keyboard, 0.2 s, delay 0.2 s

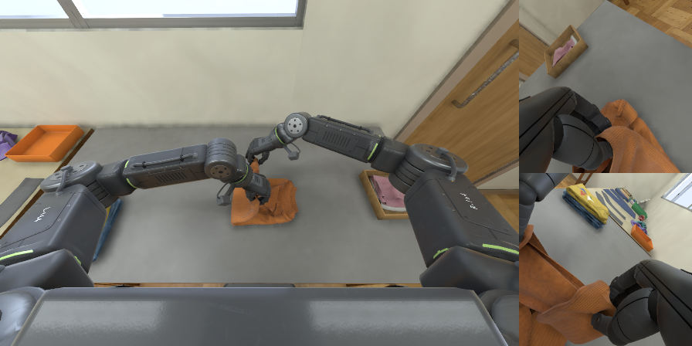R -15 475 378, -15 99 0, -99 -15 2, 3, tips 14 35 102, 18 51 106, 4 49 105, -10 44 103, -24 46 91. L -13 474 232, -14 99 -1, -99 -14 -6, 1, tips 14 -36 103, 17 -50 105, 4 -48 105, -11 -44 103, -24 -45 92. Base. Head 0 54. Camera 1407, -1 82 58, 100 1 0

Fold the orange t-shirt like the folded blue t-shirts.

R> d1 x3 L> d1 x1
